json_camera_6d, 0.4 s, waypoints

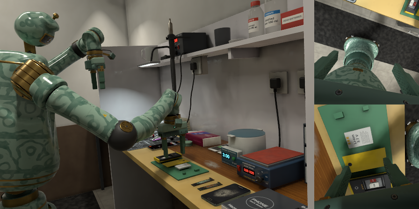R 69 191 982, 8 99 10, -90 12 -43, 66. L -257 -79 1084, 8 99 10, 48 5 -88, 110. Camera 1103, -8 -99 -10
{"right": {"position": [0.069, 0.191, 0.982], "rotation": [0.435, 0.058, -0.899, -0.897, 0.117, -0.427], "gripper": 0.066}, "left": {"position": [-0.257, -0.079, 1.084], "rotation": [0.872, -0.123, 0.473, 0.481, 0.049, -0.875], "gripper": 0.110}}

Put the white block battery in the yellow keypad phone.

{"right": {"position": [0.095, 0.205, 0.939], "rotation": [0.428, 0.063, -0.902, -0.900, 0.118, -0.419], "gripper": 0.066}, "left": {"position": [-0.257, -0.079, 1.083], "rotation": [0.873, -0.122, 0.473, 0.481, 0.049, -0.875], "gripper": 0.110}}
